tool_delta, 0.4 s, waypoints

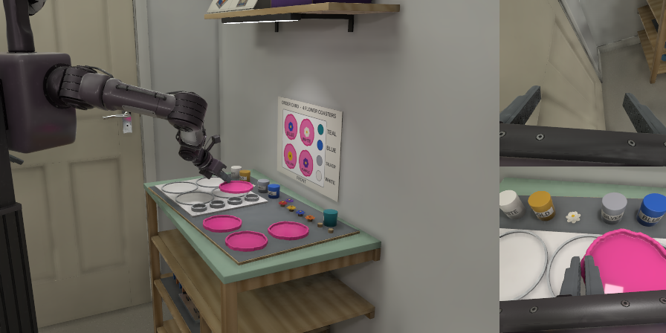R -85 520 1692, 57 66 49, 65 1 -76, 6. L -940 471 1905, 62 58 53, 33 42 -84, 110. Base. Camera 1389, 0 27 96, 100 0 0

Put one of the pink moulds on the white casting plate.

R491448519506500494499 L500500500500500500500 B500500500
